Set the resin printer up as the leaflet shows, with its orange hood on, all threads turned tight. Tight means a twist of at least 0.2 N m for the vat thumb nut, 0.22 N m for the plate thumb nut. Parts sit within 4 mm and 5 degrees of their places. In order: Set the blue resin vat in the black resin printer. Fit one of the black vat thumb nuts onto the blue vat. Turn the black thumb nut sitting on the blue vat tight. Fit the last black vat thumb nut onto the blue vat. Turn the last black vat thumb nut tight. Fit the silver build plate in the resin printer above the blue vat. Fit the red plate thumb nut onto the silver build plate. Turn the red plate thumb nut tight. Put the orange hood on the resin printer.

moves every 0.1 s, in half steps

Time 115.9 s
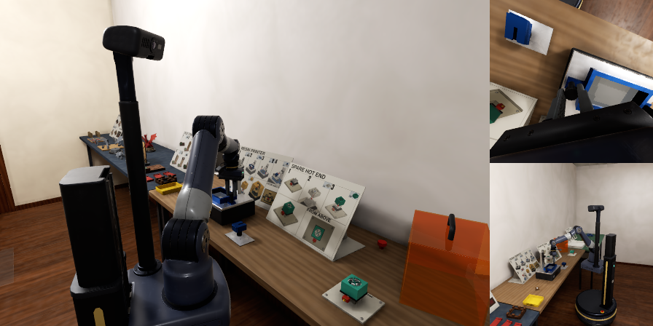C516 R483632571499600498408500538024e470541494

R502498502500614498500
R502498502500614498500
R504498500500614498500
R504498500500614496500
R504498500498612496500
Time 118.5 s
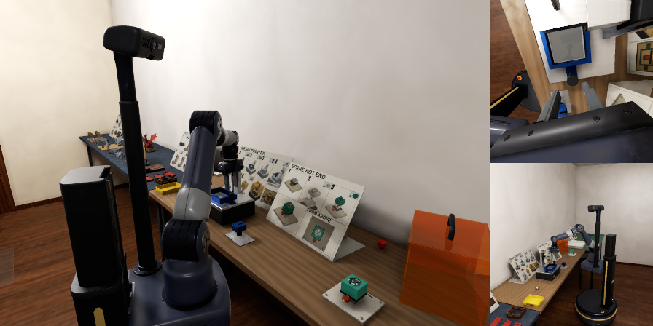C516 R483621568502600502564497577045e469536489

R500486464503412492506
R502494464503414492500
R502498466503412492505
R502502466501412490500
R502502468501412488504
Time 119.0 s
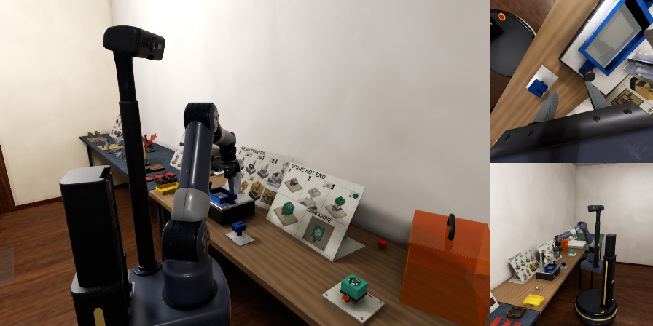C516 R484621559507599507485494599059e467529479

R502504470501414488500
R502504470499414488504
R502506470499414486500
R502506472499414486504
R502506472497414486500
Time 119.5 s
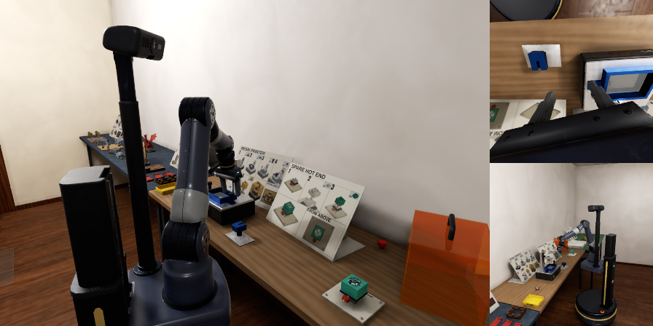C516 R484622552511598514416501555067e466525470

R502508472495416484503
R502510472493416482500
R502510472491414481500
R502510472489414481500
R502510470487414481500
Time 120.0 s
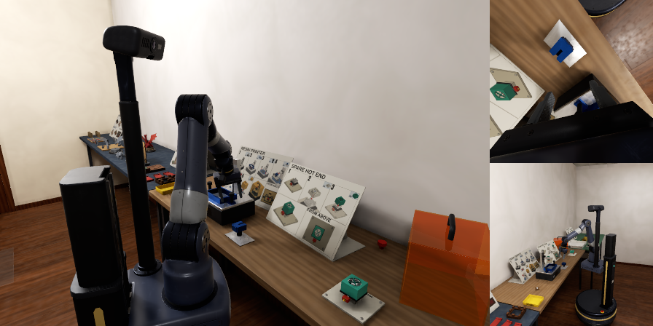C516 R485625545515598516405518475070e465522465

R504510472487416481500
R504512472487416479500
R504514472485416479500
R504514472485416479500
R504516472483418479500
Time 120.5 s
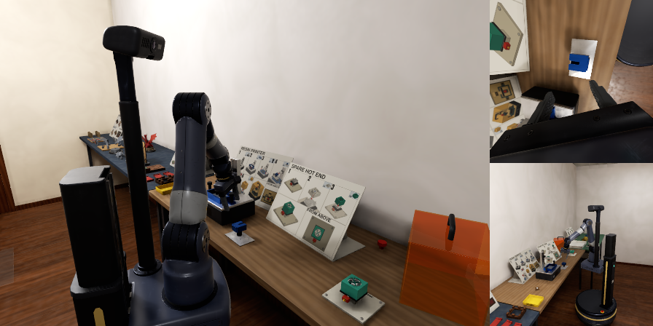C516 R486629537520596517457524413070e464521461

R504518470483416479500
R506520470483416479500
R506522470481416477500
R508526472481418477500
R508530476483424479500
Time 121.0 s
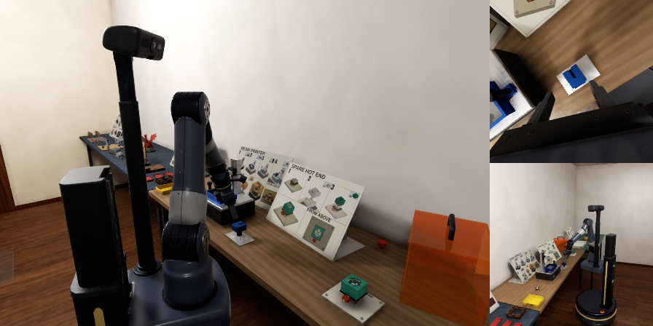C516 R487636530526595519537508407070e463520459

R509536483487440483500
R509534491491462489500
R506520494494482496500
hold
hold
R500500498
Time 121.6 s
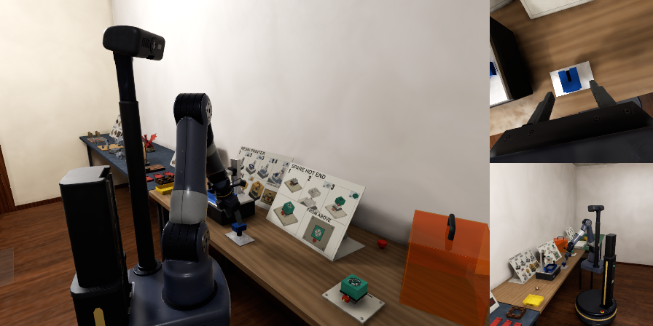C516 R489642528527594520559500419070e464521463

R502502500
R508516505
R513532509
R515540509
R514536507
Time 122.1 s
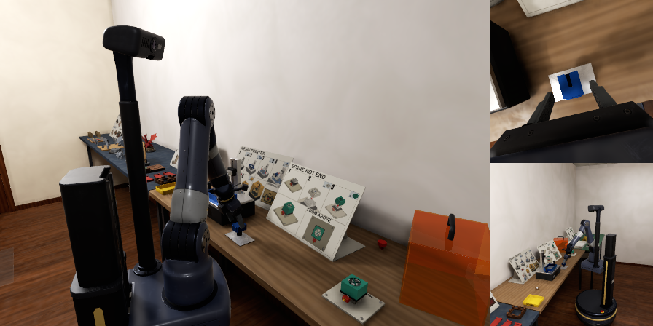C516 R491648530527594520559500419070e466524469

R510530505502500498500
R508524503
R504512500
hold
R500500498
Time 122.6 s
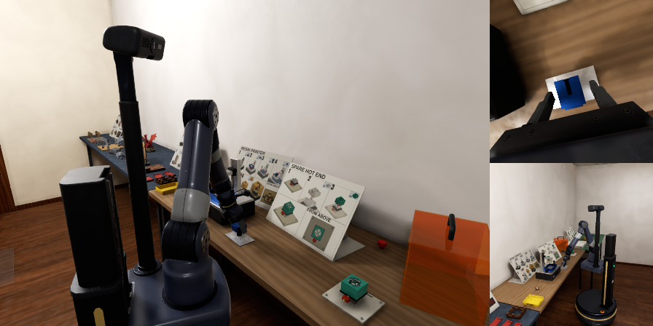C516 R493653531528594520559500419070e468527474

R500500498500500500460
R500500498500500502460
R500498498500500500460
R500498498500500500460
R500498498500500500460
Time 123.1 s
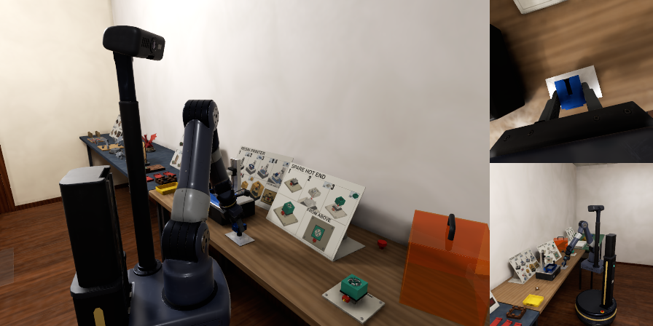C516 R493654531528594520559500419042e468527474

R500498498500500500490
R500498500500500500490
R500498500500500500490
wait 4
R500472498
R500444498502500502500
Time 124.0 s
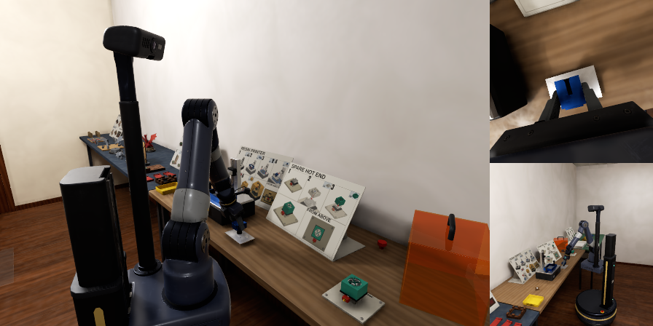C516 R493650531527594520559500419042e468526473

R498430498504500506500
R498430498504498506500
R498454500504498504500
R500484500
hold
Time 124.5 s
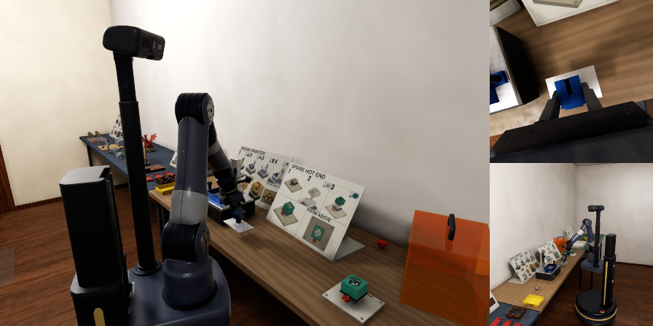C516 R492639531523595523560504420042e466521461

hold
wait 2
R500492498
R500482498e500486498
R500468498e500468500
R500456496e500458498
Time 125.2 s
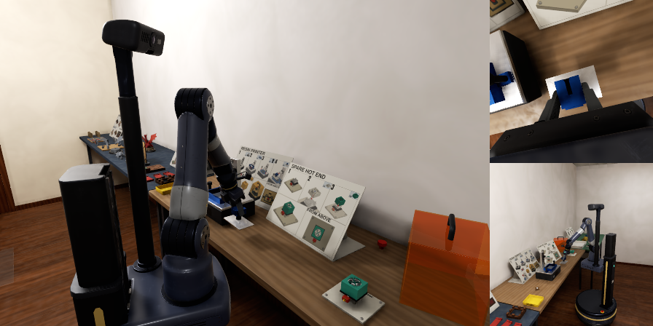C516 R492634532524594523560504420042e466518461

R500448496e499456492
R500448498e499456492
R500456498e500460498
R500456498e500460498
R500458498e500460500
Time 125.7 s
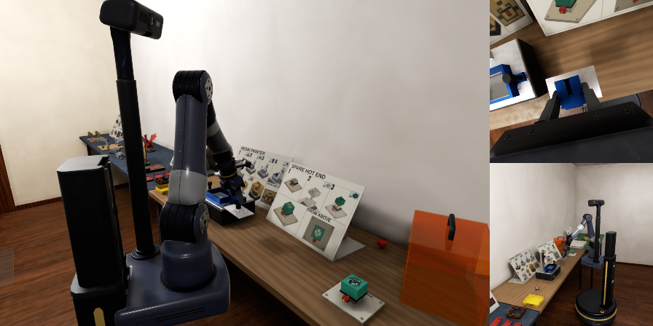C516 R492621531524595523560504420042e466506460

R500456498e500460500
R500456498e500458500
R500458498e500458502
R500466498e501460508
R500480498e501474510
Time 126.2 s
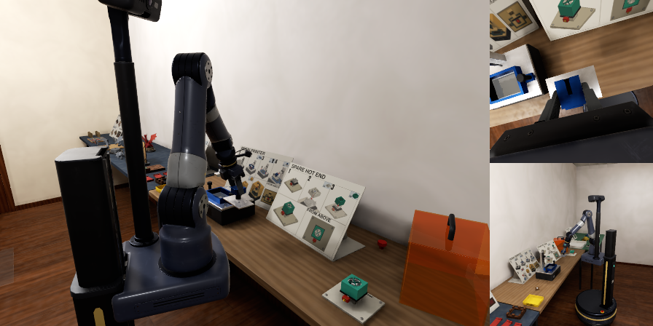C516 R492611532524594523560504420042e466495461

Re500490504
R500498496
hold
hold
hold
R473494516
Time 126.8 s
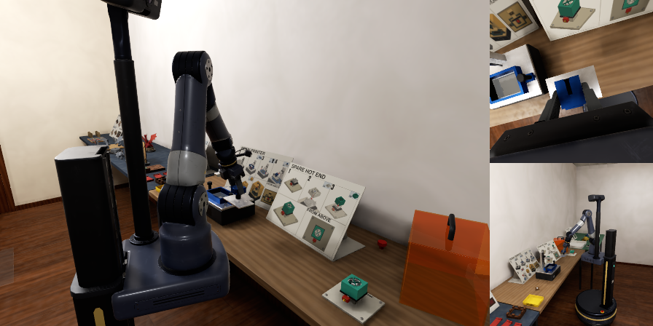C516 R492611531524595523560504420042e466494461

R446490535
R425490547502498502500
R416490555503496508500
R412490562507496512500
R412492564507496514500
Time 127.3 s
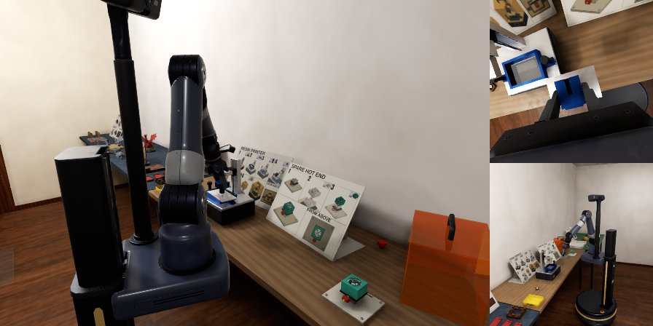C516 R472609545519595525561509421042e460496468

R414492567504496506500
R421494569498498496500
R429496574495500488500
R439500578493500486500
R463508584495500488500
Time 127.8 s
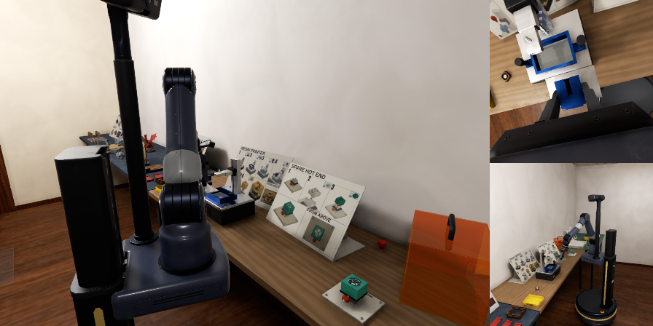C516 R451609566523595522562503422042e451505484

R492514586499500492500
R520516567500500496500
R535516542
R527508518
hold
